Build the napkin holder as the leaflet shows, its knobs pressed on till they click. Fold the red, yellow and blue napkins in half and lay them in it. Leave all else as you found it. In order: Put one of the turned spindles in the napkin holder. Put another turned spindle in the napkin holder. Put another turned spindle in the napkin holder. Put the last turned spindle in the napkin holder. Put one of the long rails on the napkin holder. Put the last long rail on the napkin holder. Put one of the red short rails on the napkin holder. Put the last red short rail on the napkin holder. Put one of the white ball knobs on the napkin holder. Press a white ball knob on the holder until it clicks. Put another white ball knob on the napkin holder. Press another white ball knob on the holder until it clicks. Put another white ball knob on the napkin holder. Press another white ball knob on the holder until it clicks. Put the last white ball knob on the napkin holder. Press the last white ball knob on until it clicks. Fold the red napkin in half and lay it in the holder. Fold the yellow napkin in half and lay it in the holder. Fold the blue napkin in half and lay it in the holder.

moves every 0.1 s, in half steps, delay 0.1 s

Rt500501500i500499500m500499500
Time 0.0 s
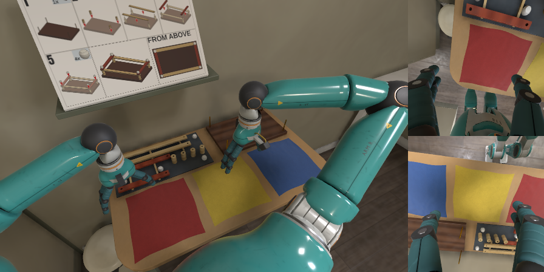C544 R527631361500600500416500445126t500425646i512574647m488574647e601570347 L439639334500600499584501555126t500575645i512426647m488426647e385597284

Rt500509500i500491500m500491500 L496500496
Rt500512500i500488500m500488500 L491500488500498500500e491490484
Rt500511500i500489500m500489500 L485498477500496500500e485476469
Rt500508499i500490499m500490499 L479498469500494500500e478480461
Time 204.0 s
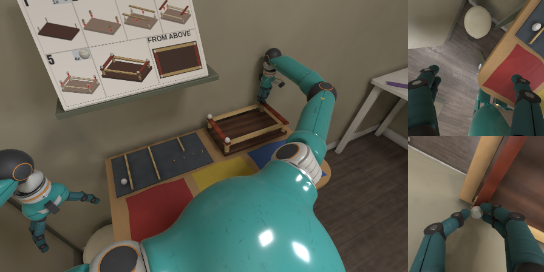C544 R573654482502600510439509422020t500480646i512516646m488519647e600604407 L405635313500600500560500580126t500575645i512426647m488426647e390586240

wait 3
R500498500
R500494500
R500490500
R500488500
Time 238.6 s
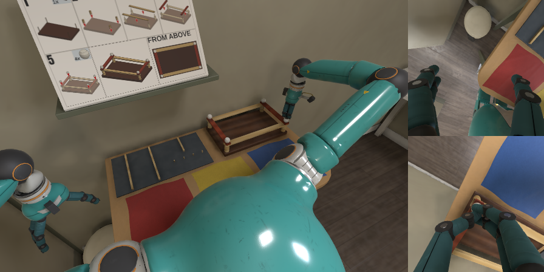C544 R591652441500600500444500417000t500501640i512501644m488499644e619575374 L405635312500600500560500580126t500575645i512426647m488426647e390586240

Rt500494502i500507503m500506503
Rt500494502
hold
Rt500495502i500504502m500505502
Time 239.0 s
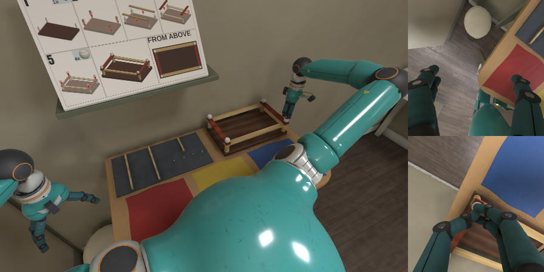C544 R591651441500600500444500417000t500498641i512505645m488502645e619575374 L405635313500600500560500580126t500575645i512426647m488426647e390586240

Rt500491502i500505501m500510503
Rt500484502i500511501m500516502
Rt500482501i500515500m500518501
Rt500486501m500514500
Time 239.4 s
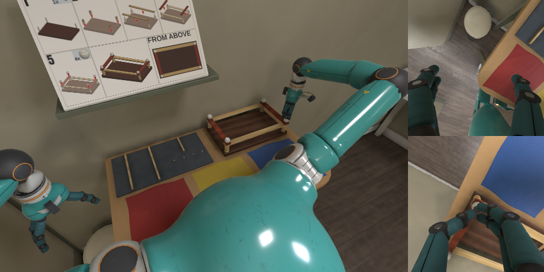C544 R591651441500600500444500417011t500485644i512513647m488514648e619575374 L405635313500600500560500580126t500575645i512426647m488426647e390586240

Rt500493501i500507500m500507499
Rt500498501
Rt500500501
Rm500499500
Rt500501500i500500499
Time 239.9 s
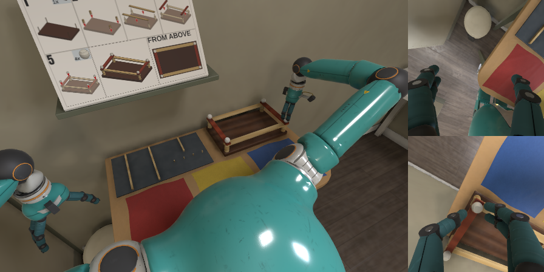C544 R591651441500600500444500417029t500476645i512522647m488522647e619575374 L405635313500600500560500580126t500575645i512426647m488426647e390586240

Rt500501500i500499499
Rm500499499
R500502500t500502500
R500506500
R500512500
R500514500
R500514500
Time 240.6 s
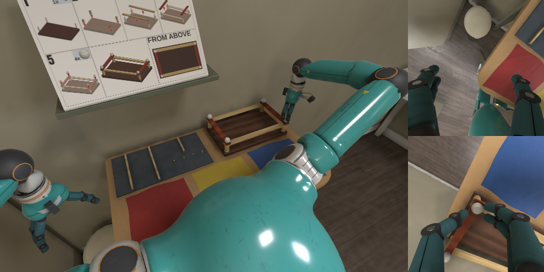C544 R591653441500600500444500417027t500478645i512522646m488522646e619575374 L405635313500600500560500580126t500575645i512426647m488426647e390586240

R500514500e504510506
R500512500
R500510500
hold
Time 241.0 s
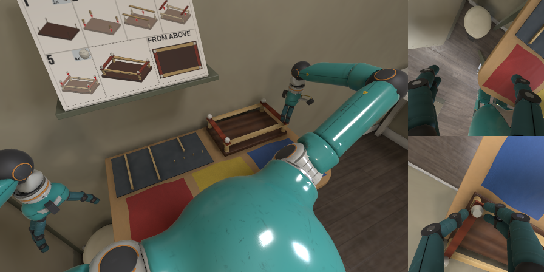C544 R591655441500600500444500417027t500478645i512522646m488522646e620577375 L405635313500600500560500580126t500575645i512426647m488426647e390586240

hold
hold
Rt500504500i500495500m500495500
hold
hold
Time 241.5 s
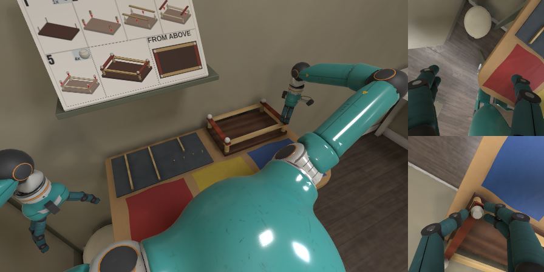C544 R591656441500600500444500417023t500479645i512520646m488520646e620577375 L405635313500600500560500580126t500575645i512426647m488426647e390586240

Rt500504500i500495500m500495500
Ri500495500m500495500
Rt500504501i500495500m500495500
Rt500499500i500499499m500499499
Rt500502499i500498499m500499499
hold
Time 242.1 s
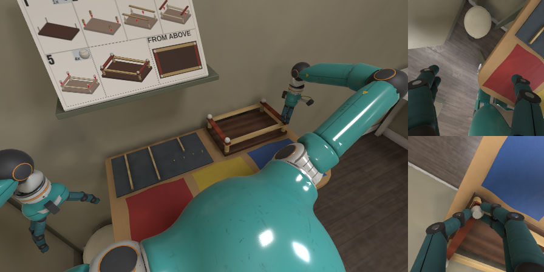C544 R591656441500600500444500417015t500483645i512516647m488515646e620577375 L405635313500600500560500580126t500575645i512426647m488426647e390586240

Rt500504499i500496499m500497499
hold
hold
R500498500
hold
R500496500
hold
R500494500
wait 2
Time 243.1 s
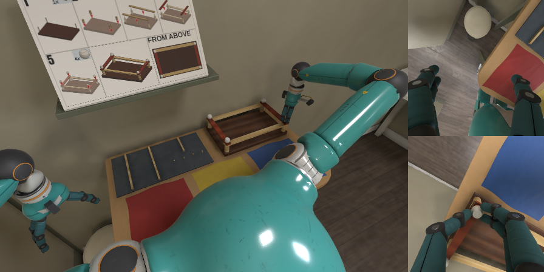C544 R591655441500600500444500417015t500484645i512516647m488515647e620576375 L405635313500600500560500580126t500575645i512426647m488426647e390586240

R500496500
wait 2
Rt500502499i500497499m500498500
Rt500501500i500499500m500499500
Rt500499500i500501500m500501500
Rt500498500i500502500m500502500
Rt500496500i500503500m500504500
R500500500t500495500i500504500m500505500
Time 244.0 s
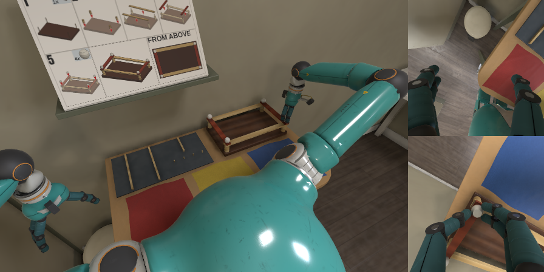C544 R591655441500600501444500417019t500482645i512518647m488517647e620576375 L405635313500600500560500580126t500575645i512426647m488426647e390586240

Rt500493500i500506499m500507499
hold
Rm500503500
hold
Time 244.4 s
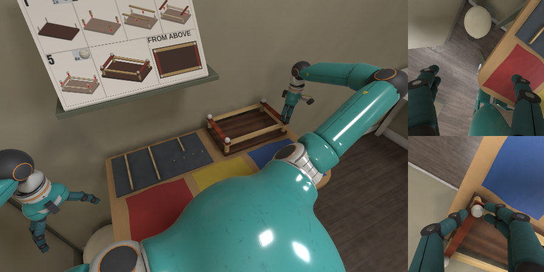C544 R591655441500600500444500417032t500475645i512524647m488524647e620576375 L405635313500600500560500580126t500575645i512426647m488426647e390586240

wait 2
R500496500
R500490500
R500482500
R500478500
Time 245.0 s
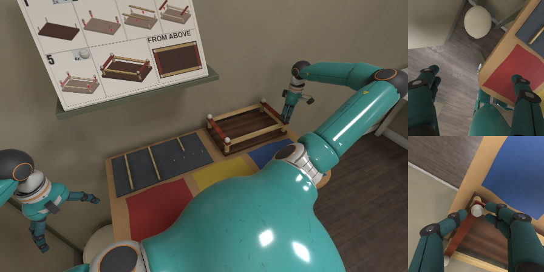C544 R591653441500600500444500417032t500475645i512524647m488524647e620576374 L405635313500600500560500580126t500575645i512426647m488426647e390586240

R498476498500496500500
R498474494498492500500
R496474490500486500500
R495474488500480500500
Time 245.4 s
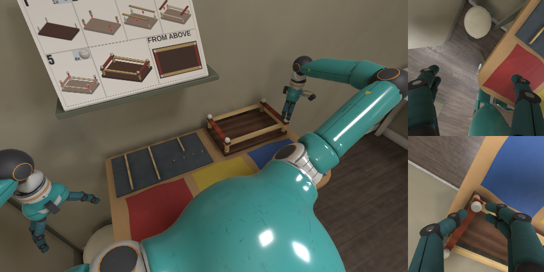C544 R591649440500600500447500415032t500475645i512524647m488524647e620575373 L405635313500600500560500580126t500575645i512426647m488426647e390586240

R495476488500478500500
R496480490500482500500
R496486492500486500500
R498490494500490500500
